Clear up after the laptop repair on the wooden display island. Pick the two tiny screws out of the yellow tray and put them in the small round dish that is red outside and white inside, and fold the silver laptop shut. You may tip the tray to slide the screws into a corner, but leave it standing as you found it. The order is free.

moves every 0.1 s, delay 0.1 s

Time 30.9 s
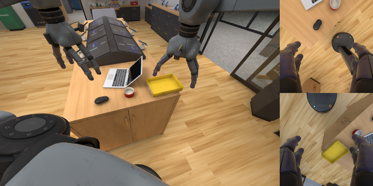C547 R543577345500600500412500547151t522413676i522587676m478587676r478413676e603498257 L436568347500600500588500453151t522588676i522412676m478412676r478588676e371524266

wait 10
R500501500 L500501500
R500506500e500506500 L500506500e500506500
R500512500e500513500 L500512500e500513500
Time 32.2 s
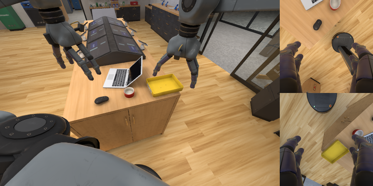C547 R543577345500600500412500547151t522413676i522587676m478587676r478413676e603498258 L436568347500600500588500453151t522588676i522412676m478412676r478588676e371524266

R500518500e500518500 L500517500e500519500
R500521500e500520500 L500521500e500520500
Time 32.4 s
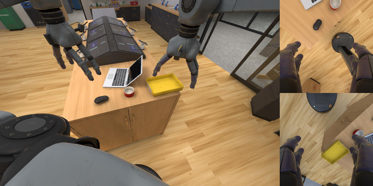C547 R543577345500600500412500547151t522413676i522587676m478587676r478413676e603498258 L436568347500600500588500453151t522588676i522412676m478412676r478588676e371524266

R500526500e501522501 L501526500e500521499
R501524500e501522500 L500524499e500520499
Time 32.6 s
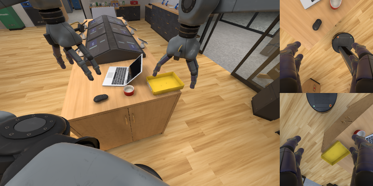C547 R543577345500600500412500547151t522413676i522587676m478587676r478413676e603498258 L436569347500600500588500453151t522588676i522412676m478412676r478588676e371524266

R501522500e500521500 L500522499e500521499
R500520499e500520500 L500521500e500521500
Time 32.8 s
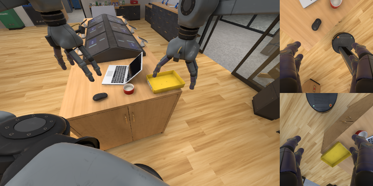C547 R543579345500600500412500547151t522413676i522587676m478587676r478413676e603499258 L436570347500600500588500453151t522588676i522412676m478412676r478588676e371524265

R500519499e500520500 L500519500e500520501
R500519500e500520500 L500519500e500520500
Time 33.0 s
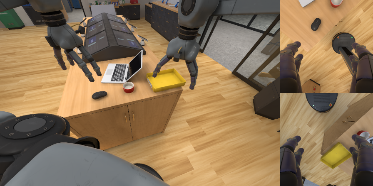C547 R543579345500600500412500547151t522413676i522587676m478587676r478413676e603499258 L436570347500600500588500453151t522588676i522412676m478412676r478588676e371524265

R500520500e500520500 L500520500e500520500
R500519500e500520500 L500519500e500520500
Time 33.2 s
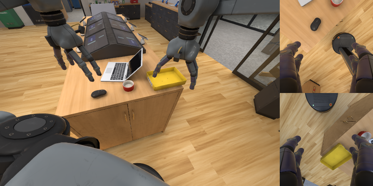C547 R543578345500600500412500547151t522413676i522587676m478587676r478413676e603499258 L436570347500600500588500453151t522588676i522412676m478412676r478588676e371524265

R500519500e500520500 L500518499e500520500
R500519500e500520500 L500519499e500520500
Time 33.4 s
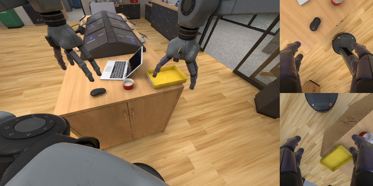C547 R543578345500600500412500547151t522413676i522587676m478587676r478413676e603499258 L436570347500600500588500453151t522588676i522412676m478412676r478588676e371524265

R500519500e500519500 L500519500e500520500
R500519500e500519500 L500520500e500519500
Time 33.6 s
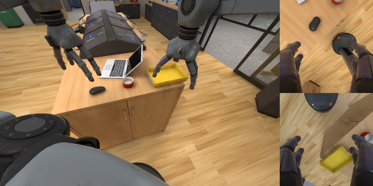C547 R543578345500600500412500547151t522413676i522587676m478587676r478413676e603499258 L436570347500600500588500453151t522588676i522412676m478412676r478588676e371524265

R500519500e500519500 L501520500e500519500
R500519499e500519499 L501519500e500519500
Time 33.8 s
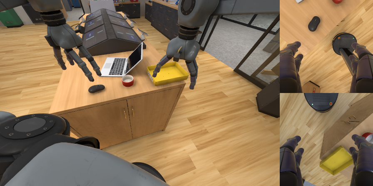C547 R543578345500600500412500547151t522413676i522587676m478587676r478413676e603499258 L436570347500600500588500453151t522588676i522412676m478412676r478588676e371524265

R501519499e500520499 L500518500e500520500
R501517500e500520499 L500516499e500521500
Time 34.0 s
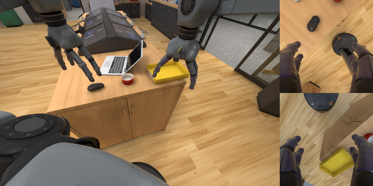C547 R543578345500600500412500547151t522413676i522587676m478587676r478413676e603499258 L436570347500600500588500453151t522588676i522412676m478412676r478588676e371524265

R500511500e499517499 L500511499e500518501
R500505500 L500506500
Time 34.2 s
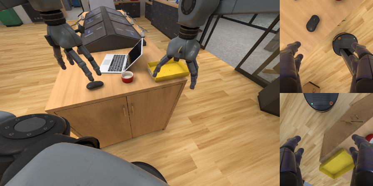C547 R543578345500600500412500547151t522413676i522587676m478587676r478413676e603498258 L436569347500600500588500453151t522588676i522412676m478412676r478588676e371524265

hold
hold
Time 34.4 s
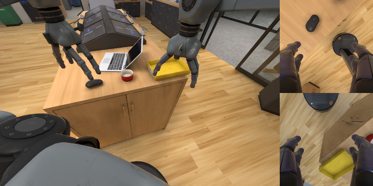C547 R543576345500600500412500547151t522413676i522587676m478587676r478413676e603498257 L436568347500600500588500453151t522588676i522412676m478412676r478588676e371524265

hold
hold
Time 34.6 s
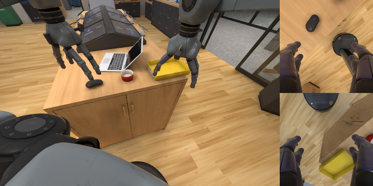C547 R543576345500600500412500547151t522413676i522587676m478587676r478413676e603498258 L436568347500600500588500453151t522588676i522412676m478412676r478588676e371524266

hold
L500500500
L500500501500500499500
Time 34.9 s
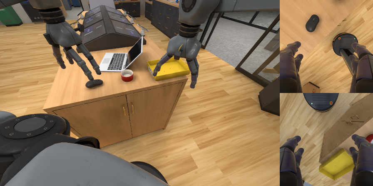C547 R543577345500600500412500547151t522413676i522587676m478587676r478413676e603498257 L436568347500600500588500453151t522588676i522412676m478412676r478588676e371524266

L501500503500499498500e499505504
L501501505500498497500e498508506
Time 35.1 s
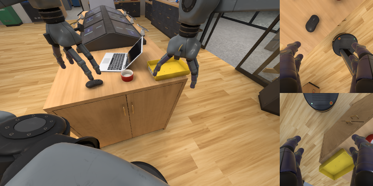C547 R543577345500600500412500547151t522413676i522587676m478587676r478413676e603498258 L436568347501600500588499453151t522588676i522412676m478412676r478588676e371524266

L501502508500498497500e497510508
L501502510499498496500e497512511
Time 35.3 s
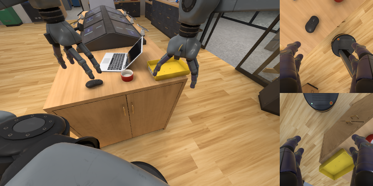C547 R543577345500600500412500547151t522413676i522587676m478587676r478413676e603498258 L436568349503600500589497454151t522588676i522412676m478412676r478588676e371526267

L502502512499497495500e497514512
L503503514499496494500e497516514
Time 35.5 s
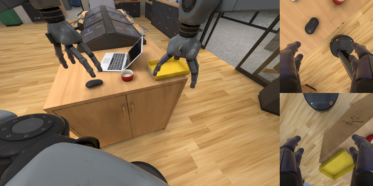C547 R543577345500600500412500547151t522413676i522587676m478587676r478413676e603498258 L437569351507600499590493456151t522588676i522412676m478412676r478588676e370528269

L504503515499496493500e498517516
L506504517499496493500e498519518
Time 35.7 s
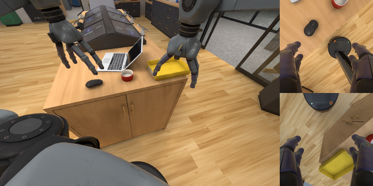C547 R543576345500600500412500547151t522413676i522587676m478587676r478413676e603498258 L438569354512599498590489459151t522588676i522412676m478412676r478588676e369532272

L507505519498496493500e499521521
L509505521498497493500e501520523
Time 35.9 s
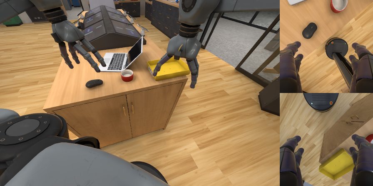C547 R543577345500600500412500547151t522413676i522587676m478587676r478413676e603498258 L439570358517598498591483462151t522588676i522412676m478412676r478588676e369536276

L512506522498496493500e503520525
L514505523497496494500e505519528
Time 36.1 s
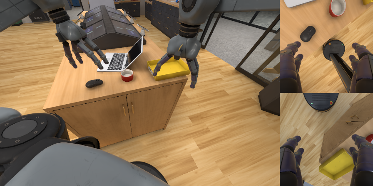C547 R543577345500600500412500547151t522413676i522587676m478587676r478413676e603498257 L441571363523597496591477465151t522588676i522412676m478412676r478588676e369540281

L516505523497496494500e508517530
L519505524497497495500e509516530
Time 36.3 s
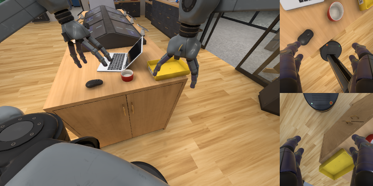C547 R543576345500600500412500547151t522413676i522587676m478587676r478413676e603498257 L445572368528596494591472468151t522588676i522412676m478412676r478588676e370544288

L522504525497497496500e512513533
L524504525496497496500e514510533
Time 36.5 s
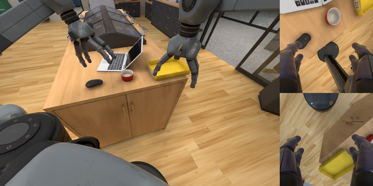C547 R543576345500600500412500547151t522413676i522587676m478587676r478413676e603498257 L449573373531595492590468471151t522588676i522412676m478412676r478588676e373548295

L526502524497497497500e516507532
L528501523497497499500e519504532
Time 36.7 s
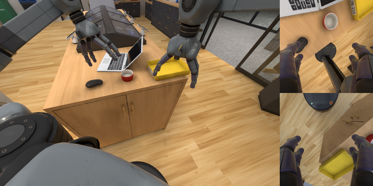C547 R543577345500600500412500547151t522413676i522587676m478587676r478413676e603498257 L455574379534593489590464474151t522588676i522412676m478412676r478588676e376551302

L529499522497497500500e522502532
Re499499500 L530497522498498501500e522497530
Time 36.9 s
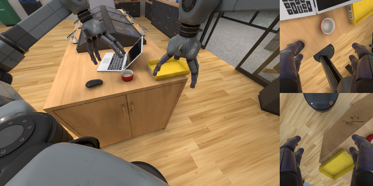C547 R543577345500600500412500547151t522413676i522587676m478587676r478413676e603498257 L461574384535593488590463477151t522588676i522412676m478412676r478588676e380552310

L530496521499498502500e523494528
L532492522499497503500e526488528
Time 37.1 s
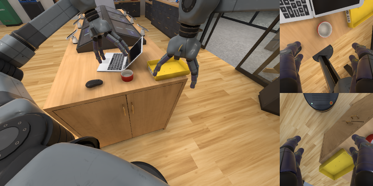C547 R543577345500600500412500547151t522413676i522587676m478587676r478413676e603498257 L467574388534593486591464479151t522588676i522412676m478412676r478588676e385552316

L531491519500496504500e525488525
L528490517501496504500e524486521
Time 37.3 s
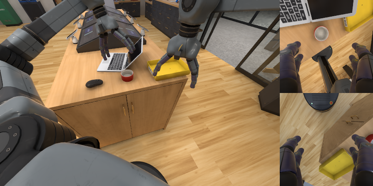C547 R543577345500600500412500547151t522413676i522587676m478587676r478413676e603498257 L474572393532594486592466482151t522588676i522412676m478412676r478588676e391549323

L526489515501497504500e524485519
L523487514502497505500e523483516
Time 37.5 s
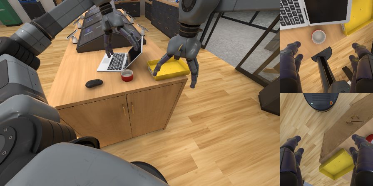C547 R543577345500600500412500547151t522413676i522587676m478587676r478413676e602498257 L480570397529595487594469484151t522588676i522412676m478412676r478588676e396546328

L521487513502496505500e522481513
L519486512503496505500e521482511
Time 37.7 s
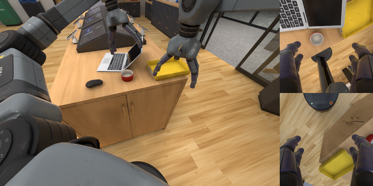C547 R543577345500600500412500547151t522413676i522587676m478587676r478413676e603498257 L485567400525596488595473486151t522588676i522412676m478412676r478588676e402542332

L517485511503496505500e520483509
L515485510503496505500e518481506
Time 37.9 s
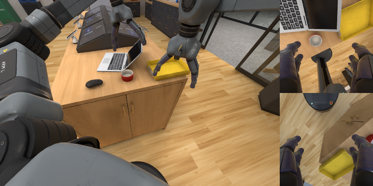C547 R543577345500600500412500547151t522413676i522587676m478587676r478413676e603498257 L488564403522597491597477489151t522588676i522412676m478412676r478588676e407538334

L513486508503496505500
L511486507504496504500
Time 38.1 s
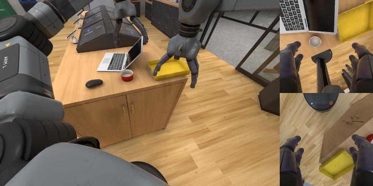C547 R543577345500600500412500547151t522413676i522587676m478587676r478413676e603498257 L491561405519598493598481491151t522588676i522412676m478412676r478588676e411534336

L509487506503497503500e511486501
L506489505503497503500
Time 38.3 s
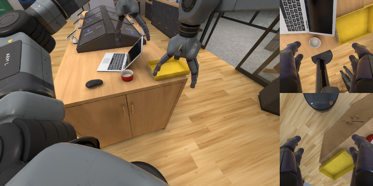C547 R543577345500600500412500547151t522413676i522587676m478587676r478413676e603498257 L494558407516599496599484494151t522588676i522412676m478412676r478588676e414531337

L505491504503498503500
L504493503502498502500
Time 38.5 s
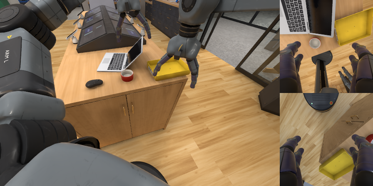C547 R543577345500600500412500547151t522413676i522587676m478587676r478413676e603498257 L495556408514599498599486496151t522588676i522412676m478412676r478588676e417528337

L503495502
hold
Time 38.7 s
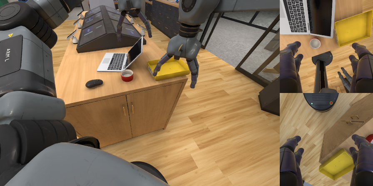C547 R543577345500600500412500547151t522413676i522587676m478587676r478413676e603498257 L496554409512599499599488497151t522588676i522412676m478412676r478588676e418527338

hold
L502504507t500497500i500504500m500504500r500496500
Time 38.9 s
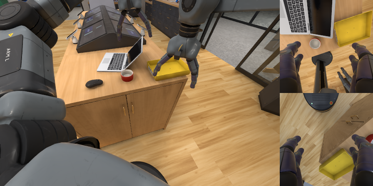C547 R543577345500600500412500547151t522413676i522587676m478587676r478413676e603498257 L496554409512599499599488497151t522588676i522412676m478412676r478588676e419527338

L504508514t500488500i500512500m500512500r500488500
L506511518t500488500i500512500m500512500r500488500
